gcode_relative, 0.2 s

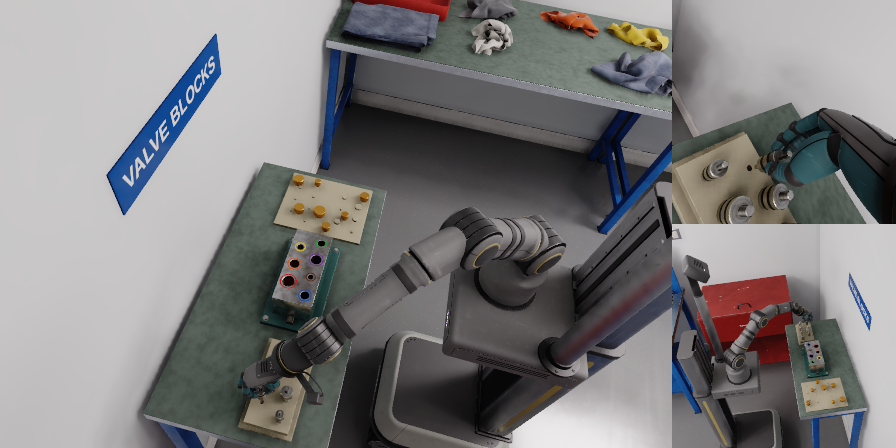R 530 402 88, 0 0 -100, 94 34 0, 12, tips 13 27 104, 20 51 105, 5 52 105. Base. Camera 391 687 1018, 8 -62 -78, -97 -24 9

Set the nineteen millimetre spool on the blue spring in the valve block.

G91 G1 X-2.4 Y-26.8 Z31.5 A0.0 B0.0 C0.0 S0.0
